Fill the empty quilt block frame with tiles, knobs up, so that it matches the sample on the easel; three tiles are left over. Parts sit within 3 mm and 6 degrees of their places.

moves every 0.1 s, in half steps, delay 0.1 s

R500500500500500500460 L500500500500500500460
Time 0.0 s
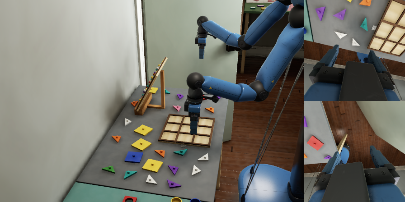C530 R574721796500600500517500599094e633682746 L540721577500600500517500599094e613687596

R506502493500500500460 L495498509500498500460
R514504485500500500460 L488496522500492500460
R528510472500498500460 L477492539500484500500
R544516458500498500460 L463490561501478498460
R558522445500498500464 L451484582501470498460
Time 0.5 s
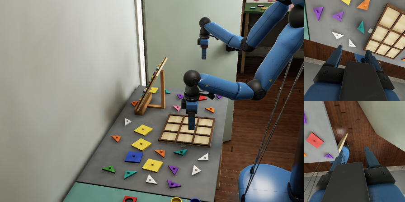C530 R578723791500600500516500599054e636684743 L536720583500600500508500600066e611686598

R570526432 L444480601501462498467
R578530426500498500500 L443476613501456496500
R578530424 L446472616501452496500
R578530424498498499500 L452466620501450496500
R578530424498496499500 L457462621503448495500
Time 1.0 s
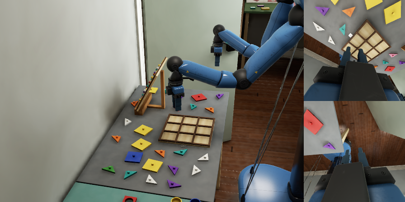C530 R598730772500600501514499599025e656695726 L520713613504600501468501595025e597677608

R570526432 L464456621506448493500
R559522443 L472452621506448493500
R547518457 L478446620508448494500
R531512471 L483442620508448494500
R517506484500498500500 L487438619510450494500
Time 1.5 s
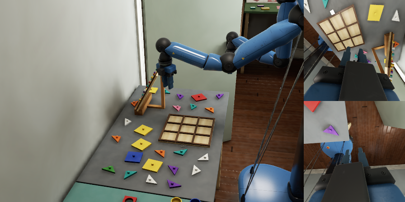C530 R615736756500600500513500599025e676697710 L512700647509599509426500568025e584662622

L491436620509450496500
L495436619509450496500
R500500500 L496436617509450496500
L494434616509450498500
L494436616508448500500
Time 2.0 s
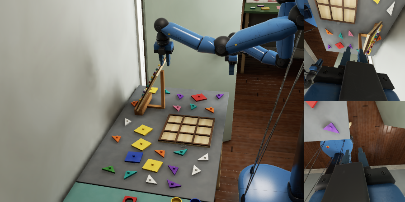C530 R616737754500600500512500599025e679697708 L510683680506598520403501525025e578647637

L496442607506450500500
L495452590504456501500
L495464567504466501500
L496476545504476501500
L498486524502488501500
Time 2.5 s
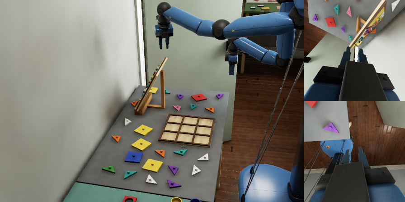C530 R616737755500600500512500599025e679697708 L509669705497597525401500486025e578630651

L498494508502496501500
hold
hold
hold
B502501500
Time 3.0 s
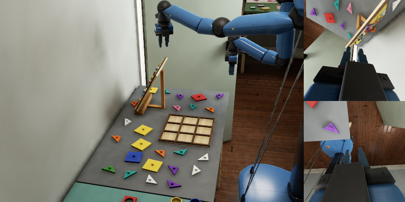C530 R616737754500600500512500599025e679697708 L508668707496597526402500482025e578628652

B505503502
B510505503
B516507505
B521510506
B525513507
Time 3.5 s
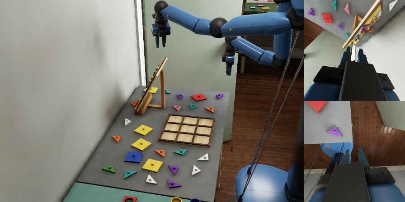C530 R610737752499600500511500599025e674697707 L502668704495597526402500481025e573628650

B528514508
B530515509
B532516510
B532516510
B532516509
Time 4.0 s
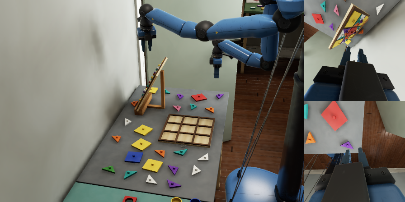C530 R588737744499600500507500600025e655697701 L483668692494597526403500477025e557628641

B531515509
B530514509
B526513508
B523512507
B519509505
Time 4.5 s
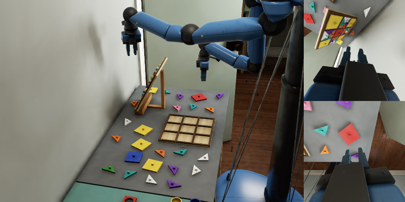C530 R568737735500600500504500600025e636697694 L464669680494597525403501474025e540628631

B514507504
B509504503
hold
hold
hold
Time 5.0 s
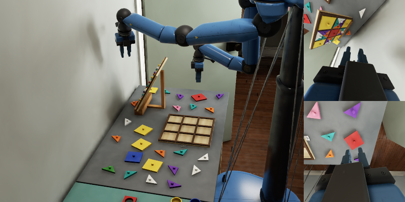C530 R561737732500600500503500600025e628697692 L458669675493596525404501473025e533628627

hold
hold
hold
hold
hold
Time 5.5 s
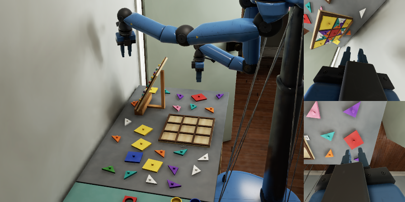C530 R561737732500600500503500600025e628697692 L458669676493597525404500473025e533628627

hold
hold
hold
R500508500e500508500 L500508500e500508500
R500522500e500524500 L498524499e500524500
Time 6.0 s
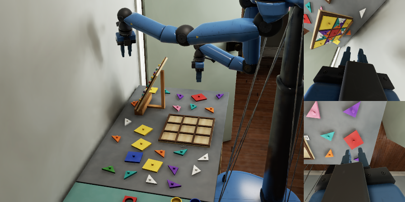C530 R562737733499600500503500600025e628697692 L458669676493597525404500473025e533628627

R500538500e500538500 L500538500e500538500
R500548500e502542499 L500546500e500546500
R500550500e502542499 L500550500e501546498
R500544500e500540500 L500546500e500544500
R500540500e500540500 L501540498e500542500
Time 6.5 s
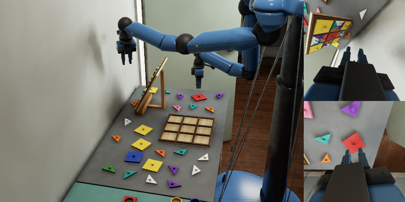C530 R562749733500600500503500600025e628706692 L458681676493597525404500473025e533638627

R500536500e500540500 L501536498e500540500
R501526498e498540501 L500526500e498534501
hold
hold
hold
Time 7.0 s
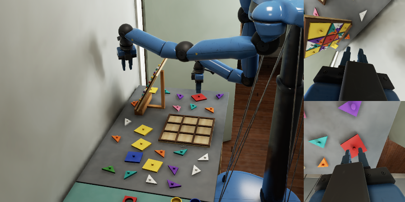C530 R561756732500600500503500600025e628716692 L458687676493597525404500473025e533647627

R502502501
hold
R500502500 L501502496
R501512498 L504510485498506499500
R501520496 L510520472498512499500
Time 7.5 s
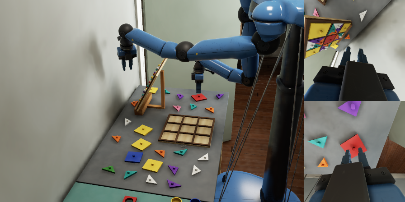C530 R561756732499600500503500600025e628716692 L458688675493597525403500474025e533648627

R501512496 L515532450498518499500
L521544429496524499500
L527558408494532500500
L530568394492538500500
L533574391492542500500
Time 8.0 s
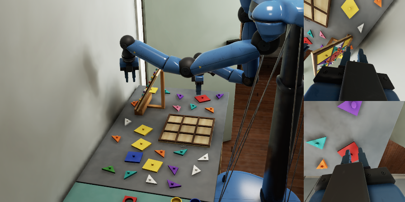C530 R562759732500600500503500600025e629716691 L464700656499598522400499497025e536664618

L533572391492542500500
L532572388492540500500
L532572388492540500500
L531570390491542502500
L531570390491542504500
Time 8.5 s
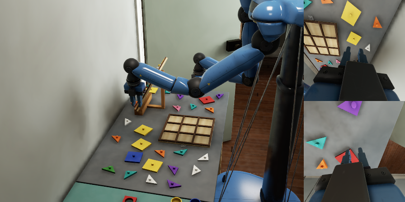C530 R562759732500600500503500600025e629716691 L473720625505599514407500536025e544683604

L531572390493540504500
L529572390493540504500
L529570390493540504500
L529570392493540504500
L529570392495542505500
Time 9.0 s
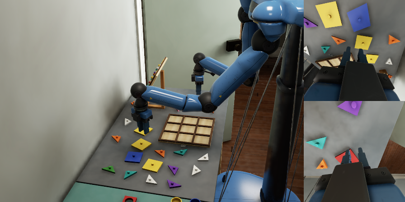C530 R562759732500600500503500600025e629716691 L481740594504600505428500569025e556696591

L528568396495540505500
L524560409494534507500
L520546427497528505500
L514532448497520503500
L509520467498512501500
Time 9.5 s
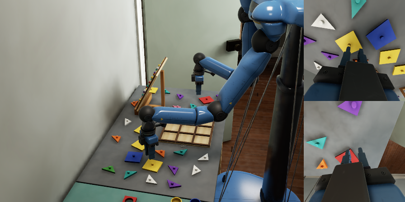C530 R562759732500600500503500600025e629716691 L488757569501600501454500589025e566703582

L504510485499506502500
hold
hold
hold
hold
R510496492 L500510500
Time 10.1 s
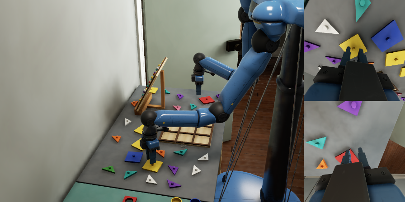C530 R562759732500600500503500600025e629716691 L489759566500600500458500591025e567704581

R522492481 L501520498
R537494469501504498500 L501524498
R548498461501506498500 L502522499
R540504465498504499500 L502516501
R527508476 L500512500
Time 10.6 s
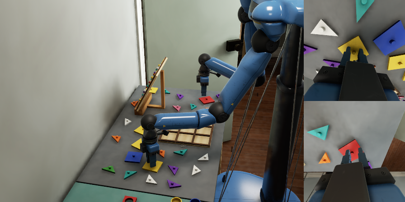C530 R570758725500600500506500600025e637714687 L489764566500600500458500591025e568704581

R513516489500502500500
R503524497
R500526500
R500522500
R502516501 L502500501
